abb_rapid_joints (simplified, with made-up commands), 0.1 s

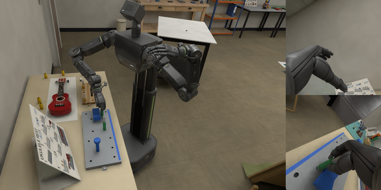R joints 68 27 -99 110 53 -44 18, 396 59 931, 2 0 -100, 27 96 1, 12, tips 12 27 104, 20 50 105, 4 51 105, -9 36 47, -18 35 42. L joints -1 63 74 120 115 -74 19, 312 383 1432, 56 -64 -53, -66 4 -75, 81, tips 13 10 103, 18 -89 104, 3 -90 105, -11 -90 102, -24 -88 86. Torso joints 822. Base. Camera 1039 948 1844, -62 -52 -58, -69 72 9
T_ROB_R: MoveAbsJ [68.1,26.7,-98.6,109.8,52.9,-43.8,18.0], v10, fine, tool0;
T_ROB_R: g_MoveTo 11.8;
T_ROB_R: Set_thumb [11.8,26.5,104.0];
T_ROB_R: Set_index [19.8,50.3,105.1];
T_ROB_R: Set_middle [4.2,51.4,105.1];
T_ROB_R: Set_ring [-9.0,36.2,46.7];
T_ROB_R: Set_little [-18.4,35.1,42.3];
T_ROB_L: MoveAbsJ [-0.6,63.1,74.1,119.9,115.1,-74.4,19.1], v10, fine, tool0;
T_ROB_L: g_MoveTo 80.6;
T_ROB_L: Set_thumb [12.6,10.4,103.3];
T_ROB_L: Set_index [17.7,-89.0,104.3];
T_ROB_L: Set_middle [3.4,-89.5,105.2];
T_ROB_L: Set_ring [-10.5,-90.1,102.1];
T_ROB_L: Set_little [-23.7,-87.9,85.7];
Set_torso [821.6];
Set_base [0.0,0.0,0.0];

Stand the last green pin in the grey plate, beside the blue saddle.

T_ROB_R: MoveAbsJ [67.3,26.4,-98.9,109.1,52.1,-43.2,17.9], v40, fine, tool0;
T_ROB_R: g_MoveTo 0.0;
T_ROB_R: Set_thumb [12.7,45.5,97.0];
T_ROB_R: Set_index [18.1,41.4,101.7];
T_ROB_R: Set_middle [4.7,41.3,100.3];
T_ROB_R: Set_ring [-9.2,36.4,46.3];
T_ROB_R: Set_little [-17.9,34.7,42.6];
Set_base [0.2,0.1,0.0];
